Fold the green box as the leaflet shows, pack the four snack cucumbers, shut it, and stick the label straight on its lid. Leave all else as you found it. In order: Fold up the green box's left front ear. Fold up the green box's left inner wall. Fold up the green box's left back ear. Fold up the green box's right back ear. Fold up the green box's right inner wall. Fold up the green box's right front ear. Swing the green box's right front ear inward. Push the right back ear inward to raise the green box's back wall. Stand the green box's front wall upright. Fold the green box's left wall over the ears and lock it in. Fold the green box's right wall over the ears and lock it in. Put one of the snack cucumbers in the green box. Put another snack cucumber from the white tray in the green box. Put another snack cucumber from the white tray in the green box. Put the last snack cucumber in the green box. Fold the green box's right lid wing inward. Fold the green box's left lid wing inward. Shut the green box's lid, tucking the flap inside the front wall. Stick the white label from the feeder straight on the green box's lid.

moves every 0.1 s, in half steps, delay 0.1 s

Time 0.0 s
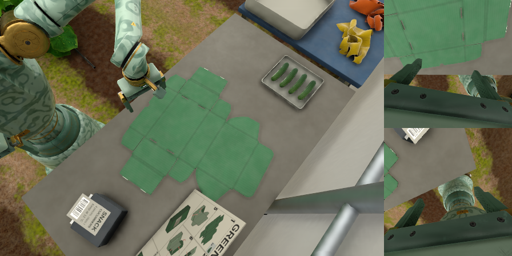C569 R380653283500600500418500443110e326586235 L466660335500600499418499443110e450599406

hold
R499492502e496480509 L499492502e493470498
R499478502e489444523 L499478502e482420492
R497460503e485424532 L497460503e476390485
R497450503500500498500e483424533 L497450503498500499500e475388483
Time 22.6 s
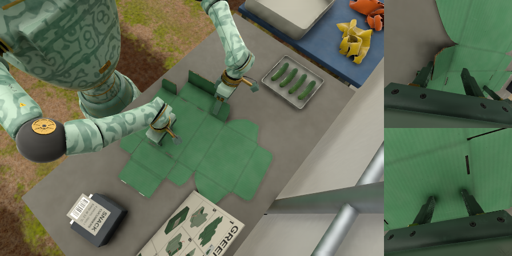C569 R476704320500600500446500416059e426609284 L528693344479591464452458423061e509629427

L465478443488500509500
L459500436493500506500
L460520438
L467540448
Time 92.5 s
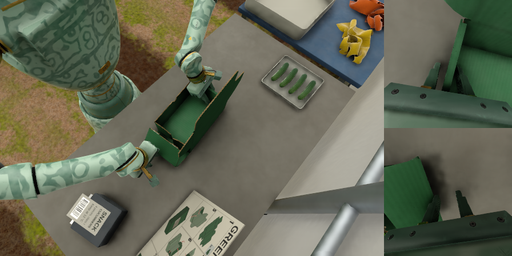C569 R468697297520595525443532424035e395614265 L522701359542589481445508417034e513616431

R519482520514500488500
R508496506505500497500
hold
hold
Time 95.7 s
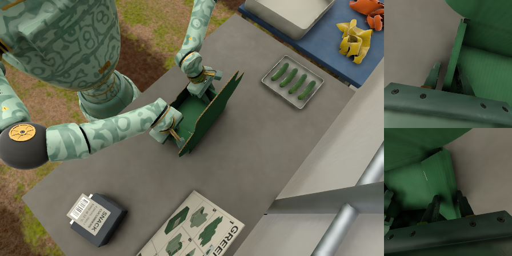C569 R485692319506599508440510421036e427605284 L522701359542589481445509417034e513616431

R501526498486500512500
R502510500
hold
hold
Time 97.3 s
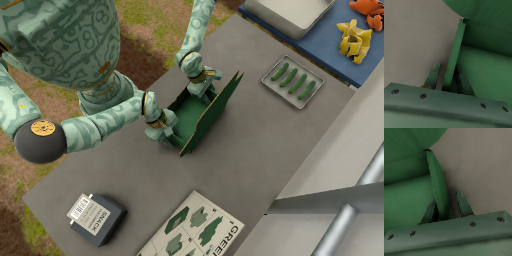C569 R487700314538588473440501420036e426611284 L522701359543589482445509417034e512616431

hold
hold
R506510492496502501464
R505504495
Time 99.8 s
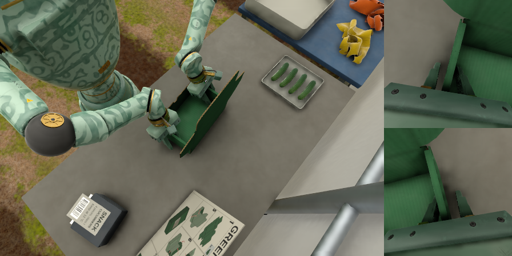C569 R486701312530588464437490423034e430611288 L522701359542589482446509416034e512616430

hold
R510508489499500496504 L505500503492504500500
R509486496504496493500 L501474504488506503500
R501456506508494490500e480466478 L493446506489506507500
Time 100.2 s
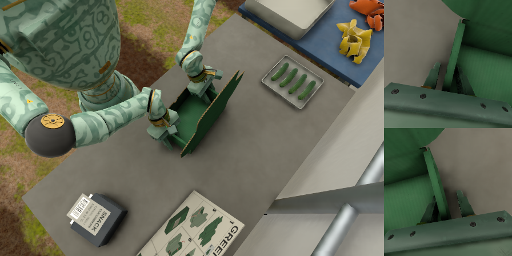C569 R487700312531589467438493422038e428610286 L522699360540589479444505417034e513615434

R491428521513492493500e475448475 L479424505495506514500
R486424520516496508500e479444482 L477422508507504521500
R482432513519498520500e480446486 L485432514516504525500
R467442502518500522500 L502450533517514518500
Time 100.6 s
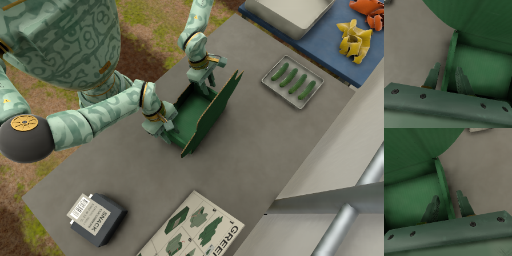C569 R485685315529593478440500420038e424598282 L518683362527594481441500419034e514603439

R446450489515500519500 L515464554513524511500
R427458479512500514500 L523472568510532508500
R414466470506500509500 L528478573509534504500
R408476463504500507500 L532484572509534502500
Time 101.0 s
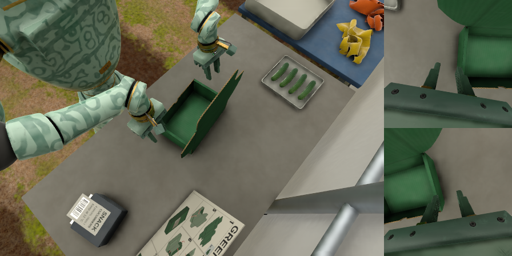C569 R470675310519597486440500420038e411590273 L523676376517597483425502434034e513600454

R408484461504500507500 L532488572509534504500
R406490461504500507500 L536494569509534504500
R406494461503500505500 L538500569509536502500e485502549
R406496461 L537502567509536502500
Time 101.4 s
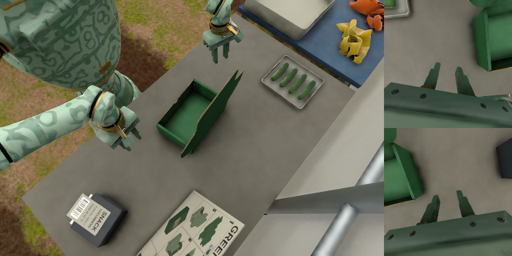C569 R453672302516598488441500420038e395588266 L530674389511598485411503454034e510600464

R411496464501500504500 L537502567509534502500
R445498477 L538504569509534504500
R480500493501502504500 L540504570511536503500
R498502499 L541504568509536502500
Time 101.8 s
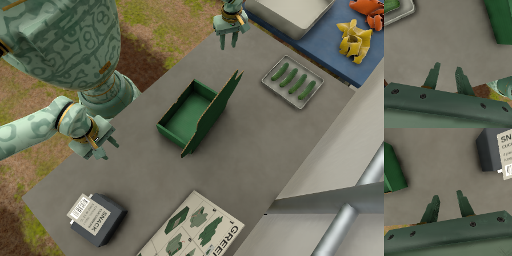C569 R438671296515598489440500420038e375591262 L539674406505599490402503482034e506602475

R500502500500500502500 L540502569509536502500
L538500569509534502500
L537500567509534502500
L540502569509536502500
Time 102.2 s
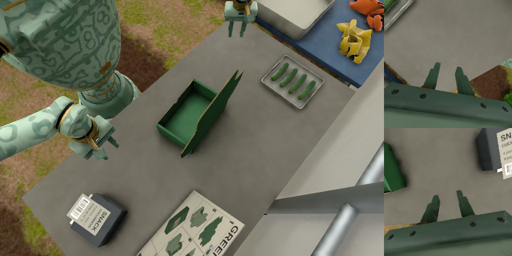C569 R438671296514598489440500420038e375591262 L548675421501600495400502509034e503603480

L537502565509532502500
L522500540506520501500
L507500513
hold
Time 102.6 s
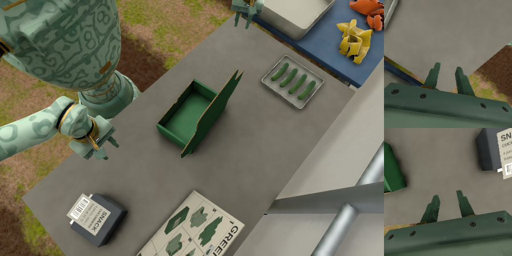C569 R438671296514598489440500420038e375591262 L553675430500600499403500525034e503604481

hold
hold
hold
R498498499
R496498499 L498498500
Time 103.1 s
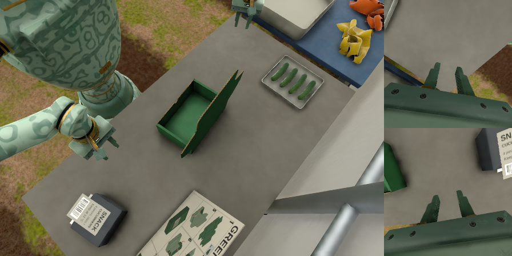C569 R438671296514598489440500420038e375591262 L553675430500600499403500525034e503604481

R496498501
hold
hold
hold
R498500500 B501504496
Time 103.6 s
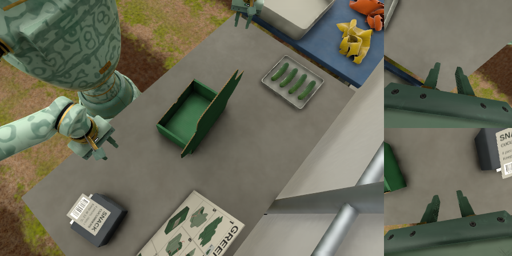C569 R438671296514598489440500420038e375591262 L553675430500600499403500525034e503604481

B502513487
B505524476
B507534466
L502502501 B509542457
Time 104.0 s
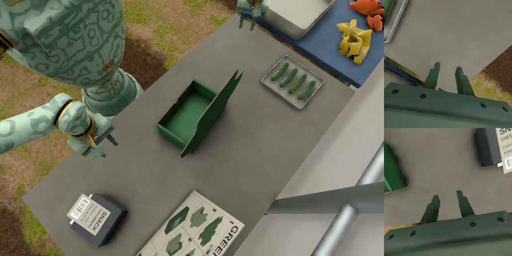C569 R437671298514598489436500423038e373591267 L559675427500600499405501530034e510604481

B511549450
B512553445
B513557441
B513559439
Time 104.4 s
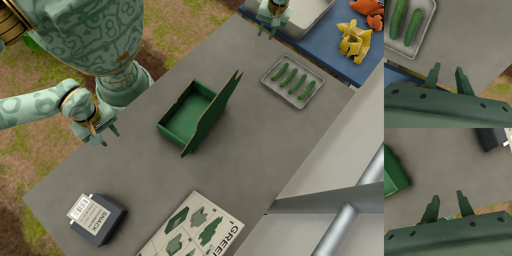C569 R437671309511598487423500436038e368591290 L580675413500600499411500546034e544604474

B513558441
B513555444
B512550449
B510544455
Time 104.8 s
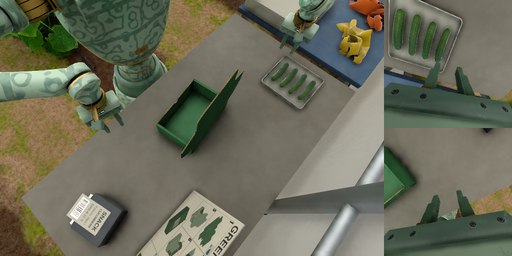C569 R440671318509598485413500450038e368591312 L598675396499600499421500561034e573604463

B507536463
B505526473
B503516484
hold
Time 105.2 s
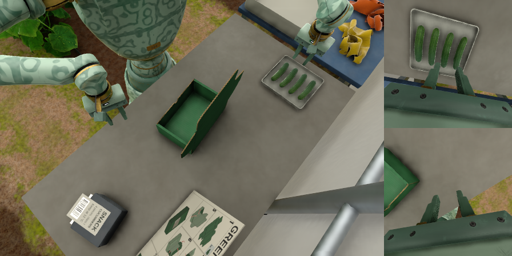C569 R441671323507598484409500458038e369591323 L606675387499600499426500568034e586604455

hold
hold
hold
hold
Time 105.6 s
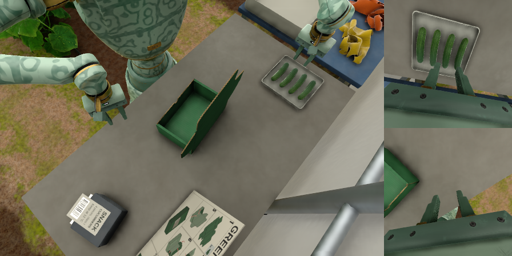C569 R441671323507598484409500458038e369591323 L606675386499600499426500568034e586604455

L500536498
L497570495
L498584492
L501584494
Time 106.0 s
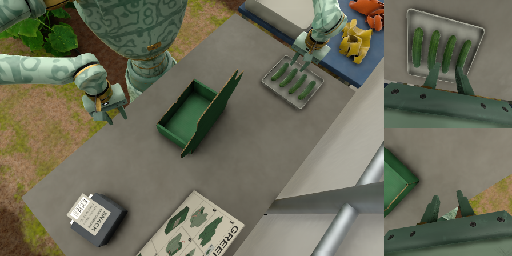C569 R441671323507598484409500458038e369591323 L606685386499600499426500568034e586607453

L497580497
L498570499
L500540500
hold
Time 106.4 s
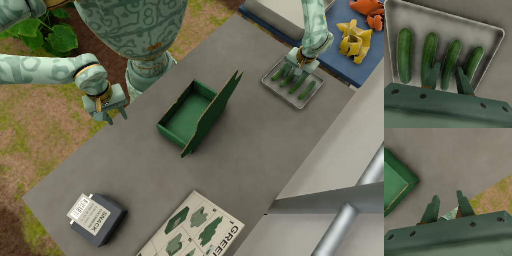C569 R441671323507598484409500458038e369591323 L606702385499600499426500568034e586614447

hold
hold
L500500502500500500496
hold
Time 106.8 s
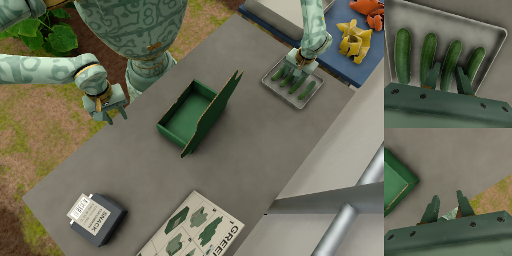C569 R441671323507598484409500458038e369591323 L606702385499600499426500568030e586615447

L498498500500500500496
L498498500
L500500500500500500496
hold
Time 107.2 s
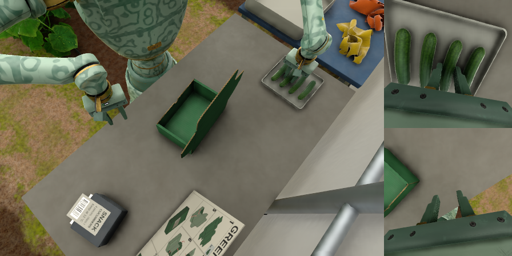C569 R441671323507598484409500458038e369591323 L606702385499600499426500568025e586615447

L500500502500500500496
L500500502500500500505
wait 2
L498494500
L494466499500498500500
L485432499500496500500e504466517
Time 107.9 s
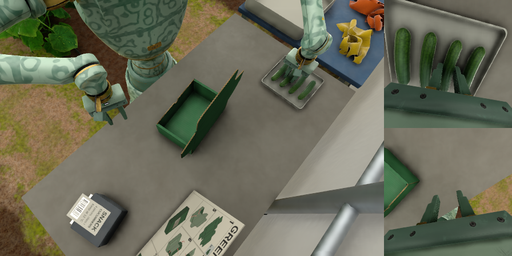C569 R441671323507598484409500458038e369591323 L605701385499600499426500568024e586613448

L469412499500490500500
L449412502502482500500
L426436502500474502500
L405462501500468502500
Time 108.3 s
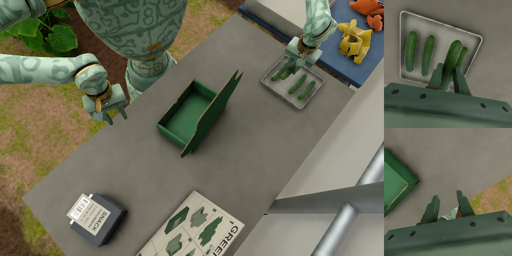C569 R441671323507598484409500458038e369591323 L599685385500600499421501562024e586607453

L395478501500464502500
L393482502500462502500
L393484502500462502500
L393484500500462502500e499484471
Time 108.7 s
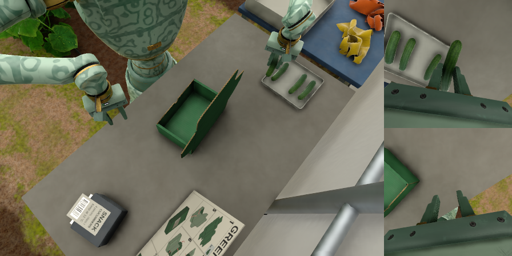C569 R441671323507598484409500458038e370591323 L575678385500600499406500535024e586604454

L394486497500462502500e498482457
L398486494500462502500e495480448
L404488489500462502500
L411492483500462502500
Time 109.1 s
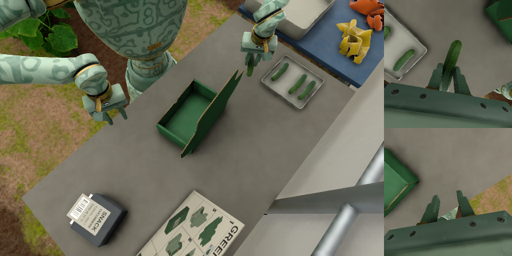C569 R441671323507598484409500458038e370590323 L555675384500600499401500511024e586601447

L420496475500462502500
L430496466500462500500
L438498458498462500500
L441502455498462500500
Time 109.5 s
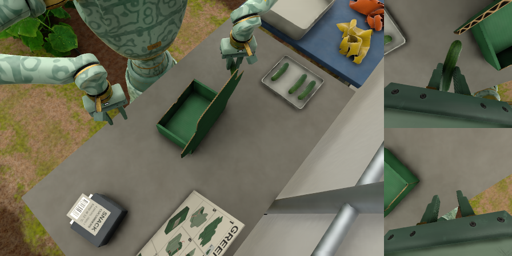C569 R441671323507598484409500458038e370590323 L538674378500600500402500482024e583597430

L445504452498462500500
L446502449499462502500
L444504440499464502500
L440508430498468500500
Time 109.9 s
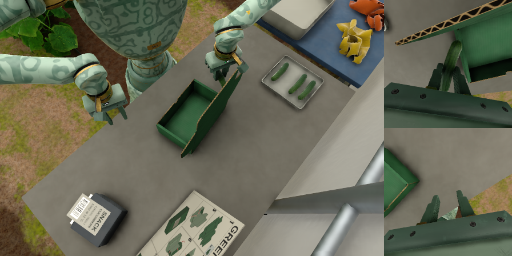C569 R441671323507598484409500458038e370590323 L524675366499600500413499451024e573595409

L438510423500470500500
L438512416498472500500
L435512413498472500500
L438516416498472500500
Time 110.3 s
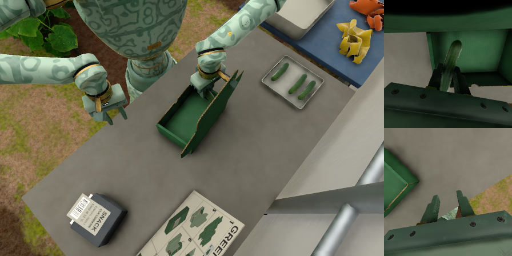C569 R441671323507598484409500458038e370590323 L511678348500600500426500433024e558597392

L449538428498472500500
L461562442498474500500
L479578466498484500500
L494582485
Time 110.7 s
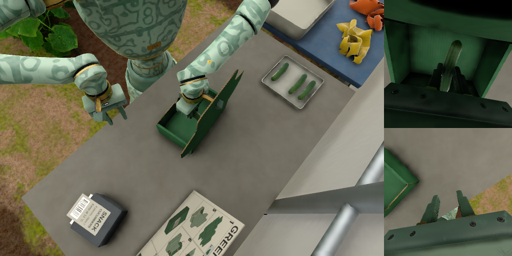C569 R441671323507598484409500458038e370590323 L501686334499600501440500420024e547603383

L501568498498498500500
L502546501
L502522501
hold
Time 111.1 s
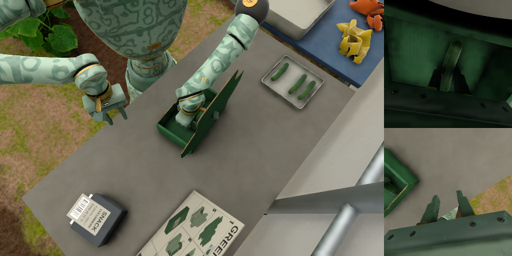C569 R441671323507598484409500458038e370590323 L500701332499600500443499418024e543614382

hold
L500500502
hold
hold
L500498502
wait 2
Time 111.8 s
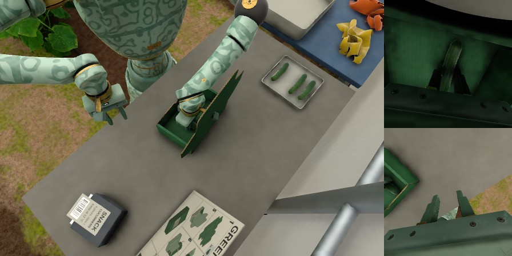C569 R441671323507598484409500458038e370590323 L500701332499600500443499418024e543614382

hold
L500500502500500498510
hold
hold
hold
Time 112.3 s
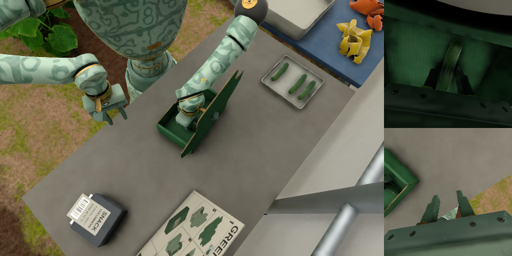C569 R441671323507598484409500458038e370590323 L500702332500600500443500418034e543614382

L500474502
L501432506
L508406517
L515402527e538422520
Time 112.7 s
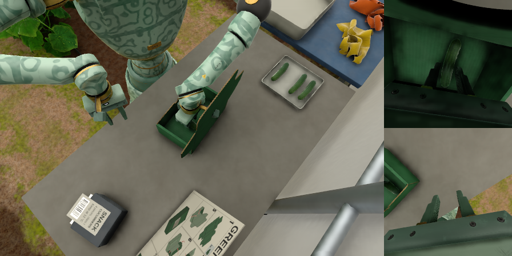C569 R441671323507598484409500458038e370590323 L500692333500600499443499418034e546605383

L529422544500508502500e549434531
L547454567502520501500
L559474582502528500500
L561484588500530500500
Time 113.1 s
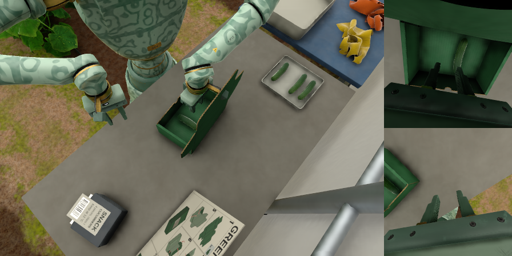C569 R441671323507598484409500458038e369591323 L508678345499600499435499424034e560595393

L561484588502530500500
L563484588502530500500
L559488580502530500500
L554492567502532500500
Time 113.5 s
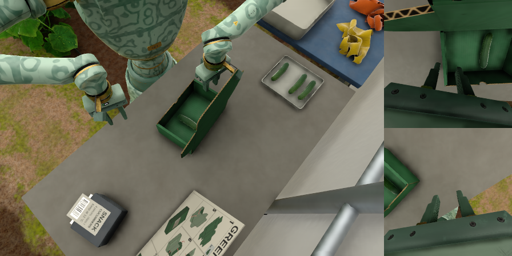C569 R441671323507598484409500458038e369591323 L520675361499600498421498439034e571593406

L550496554502536500500
L546498544502536500500
L545500540501536498500
L547500540501538498500
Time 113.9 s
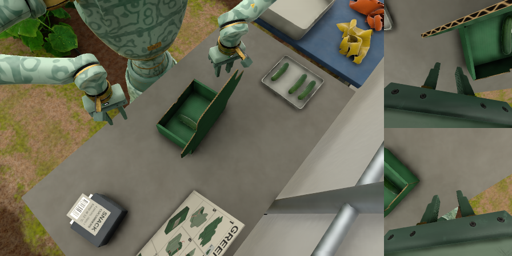C569 R441671323507598484409500458038e369591323 L532674374499600499407498464034e581595425

L548500538502538500500
L552500535502536500500
L557502529502536500500
L564502525500536500500
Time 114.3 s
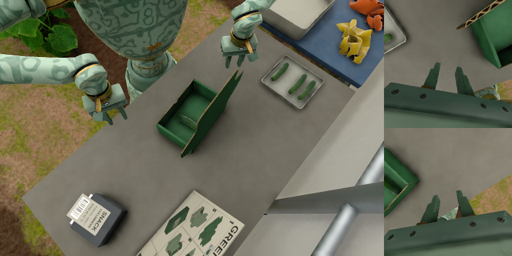C569 R441671323507598484409500458038e369591323 L543674382499600499400499492034e585598440

L571502522500536500500
L579502518500536498500
L581502513500538498500
L585504512501538498500
